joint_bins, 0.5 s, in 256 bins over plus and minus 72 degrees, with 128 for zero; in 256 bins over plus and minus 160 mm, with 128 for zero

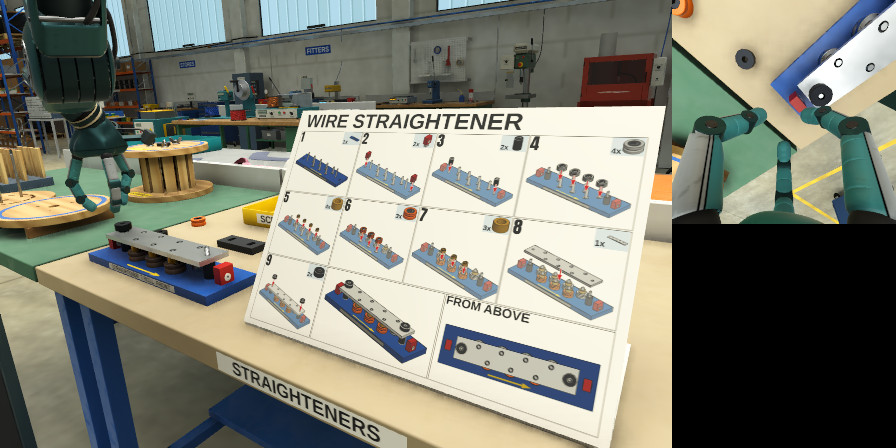R joints -100 29 67 -33 -73 -122, 51 506 101, 0 0 -100, -70 -71 0, 47, tips 0 -32 152, 27 16 152, -27 16 152. Torso joints 843. Base. Camera 79 -476 295, 40 87 -28, 90 -43 -5

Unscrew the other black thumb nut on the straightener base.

127 132 121 117 85 188 81 128 128 128 128 128 128 128 128 128 128 128 128 128
